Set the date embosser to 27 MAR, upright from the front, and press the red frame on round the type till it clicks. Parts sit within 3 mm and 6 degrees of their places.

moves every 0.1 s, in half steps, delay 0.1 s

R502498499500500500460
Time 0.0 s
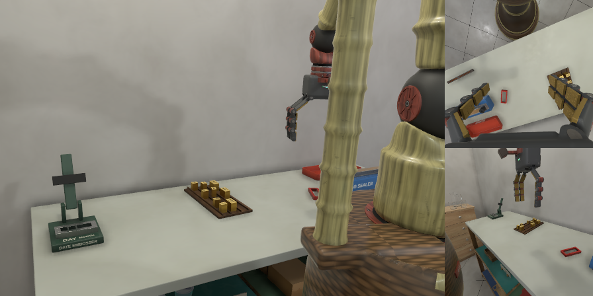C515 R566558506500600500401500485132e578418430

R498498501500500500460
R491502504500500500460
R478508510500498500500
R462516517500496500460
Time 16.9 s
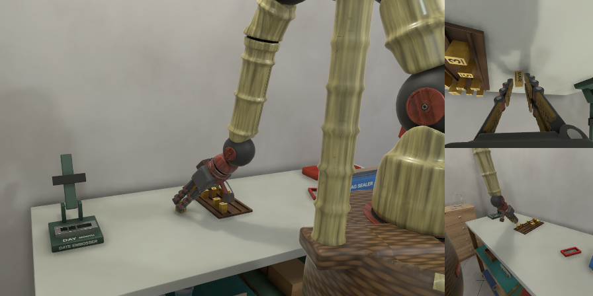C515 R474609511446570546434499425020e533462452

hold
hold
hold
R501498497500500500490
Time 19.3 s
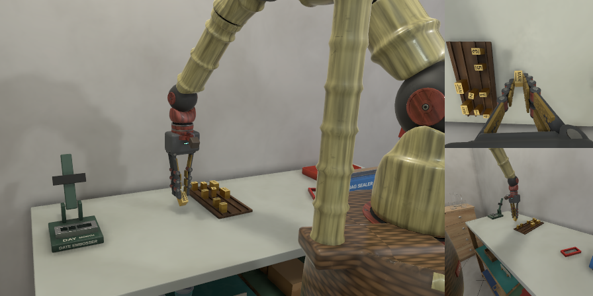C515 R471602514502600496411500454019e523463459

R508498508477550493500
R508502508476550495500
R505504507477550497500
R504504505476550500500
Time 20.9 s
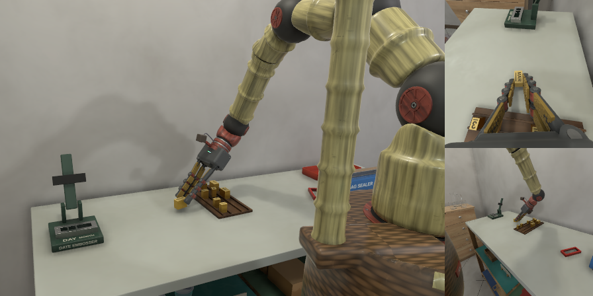C515 R475609517444572460442500581019e543480481

R503506497
hold
hold
hold
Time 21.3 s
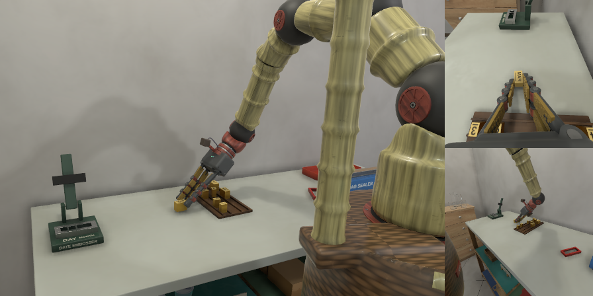C515 R475611517441571461445500583019e544481482

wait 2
R501498497
R501502497
R503504497
R504504498
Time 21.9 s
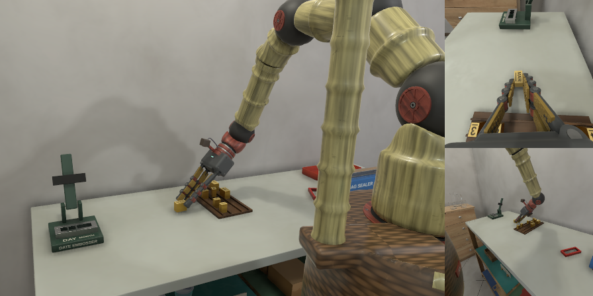C515 R475612516441571461445500583019e544482482

R504504498
R504496498
hold
hold
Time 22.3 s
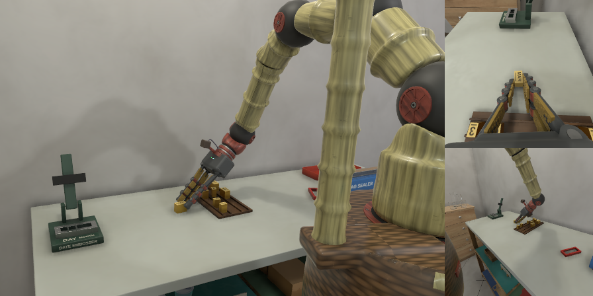C515 R475612517441570461445500583019e544482482

R501496497
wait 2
R501496497500500500517
R502496499
hold
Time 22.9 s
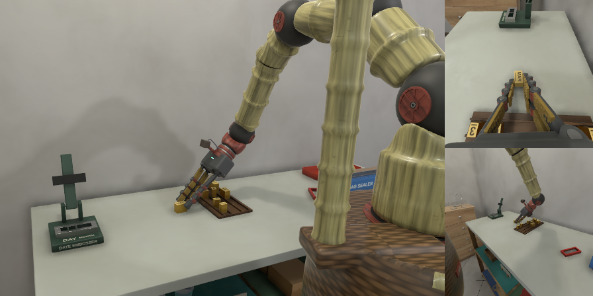C515 R475612517441571461445500583022e544482482

hold
hold
hold
hold
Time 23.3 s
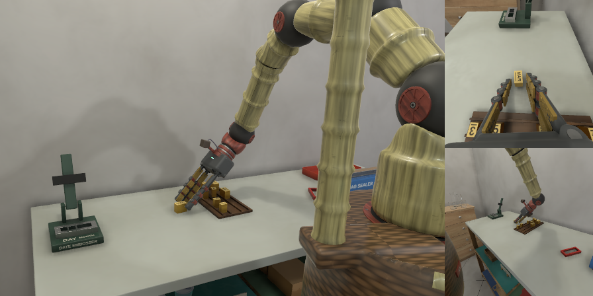C515 R475612517441571461445500583036e544482482

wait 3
R506488499
R510480502502500499500
R511476504507500491500
R510474502515500478492
R502472499522500466500
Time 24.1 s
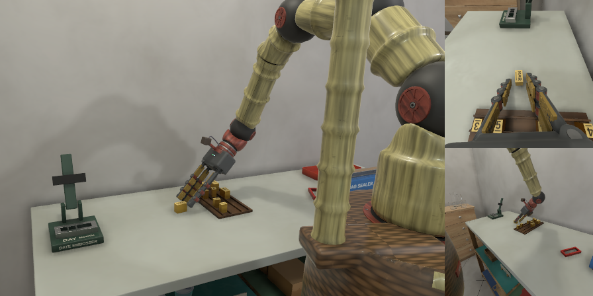C515 R477609518445575464445500583036e543475479

R497474493527500458500
R488476488531500451500
R481480486533498451500
R479484487531498456500
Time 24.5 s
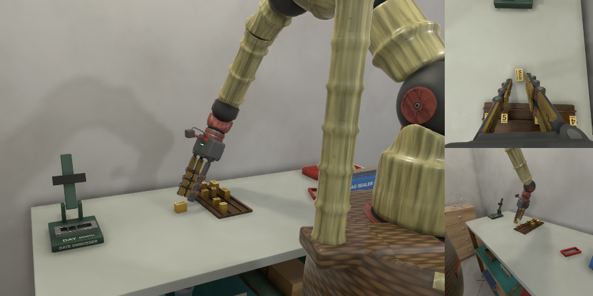C515 R475604516476596484445500583028e533462466

R482488488527500462500
R487490490520500472500
R490492491514500481500
R496494495508500488500
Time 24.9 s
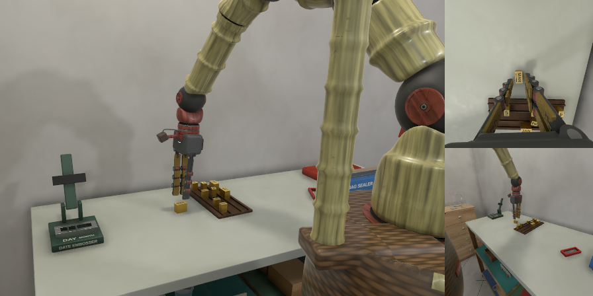C515 R471603514496600498445500583028e523459459

R498494496
hold
hold
hold
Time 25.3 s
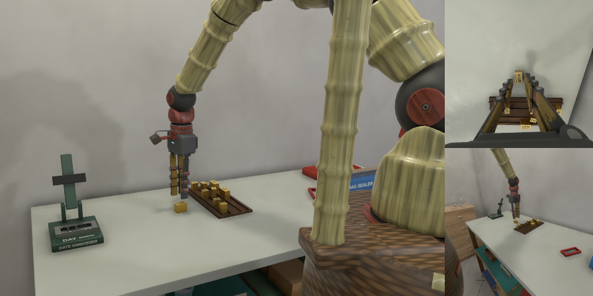C515 R470602513500600500445500583028e522460458

hold
hold
R503506497
R503514497
R503522497
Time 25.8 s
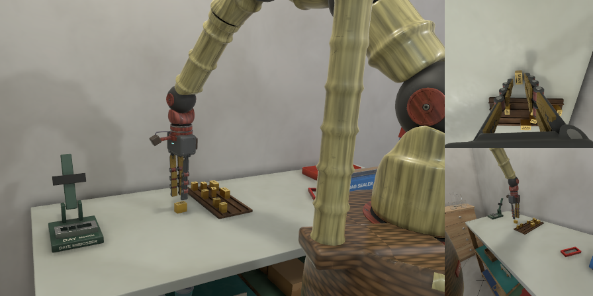C515 R471604513500600500445500583028e522461458

R501526497
R503526497
R502518499
R502506499
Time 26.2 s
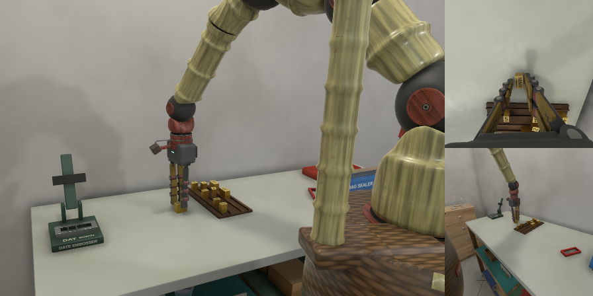C515 R470610513500600500445500583028e520465460

hold
R501496497500498500484
hold
R502496499
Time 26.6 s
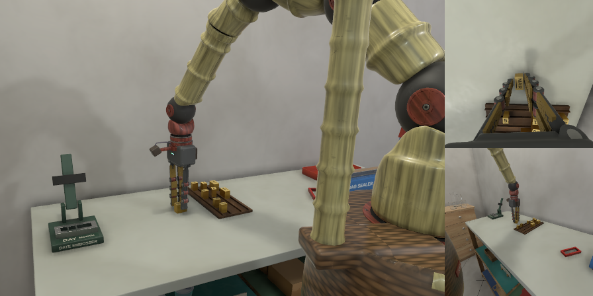C515 R470611513500600500444500583028e520465460

hold
hold
hold
hold
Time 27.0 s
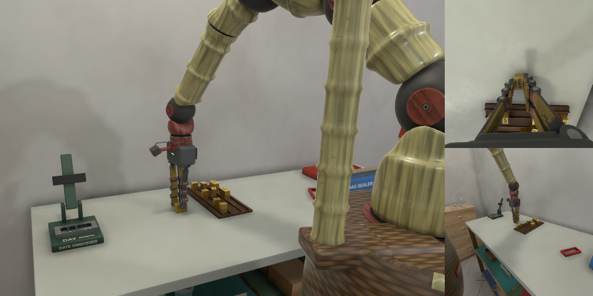C515 R470611513500600500444500583020e520465460

hold
hold
R503496497501500502490
hold
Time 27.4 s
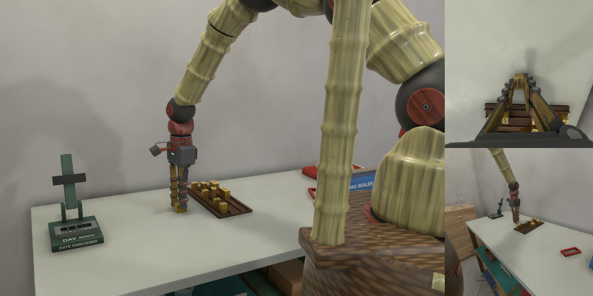C515 R470611513499600500444500583019e520465460

hold
R502496499
hold
hold
